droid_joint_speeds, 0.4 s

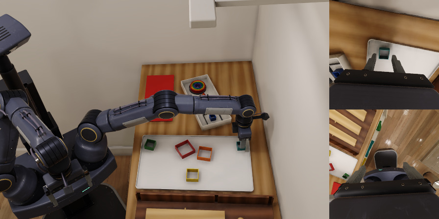R joints 92 -49 94 77 29 98 8, 377 7 311, 0 0 -100, 0 -100 0, 110. L joints 44 50 -32 36 15 80 -2, 392 719 52, 0 0 -100, 86 -50 0, 44. Torso joints 503. Base. Camera 1091 2 1358, -60 31 -74, 53 84 -8

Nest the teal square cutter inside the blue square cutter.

[0.00, 0.00, 0.00, 0.00, 0.00, 0.00, 0.00, 0.00, 0.01, 0.05, 0.02, 0.07, 0.02, -0.14, 0.01, 0.60, 0.000, 0.000, 0.000, 0.000]
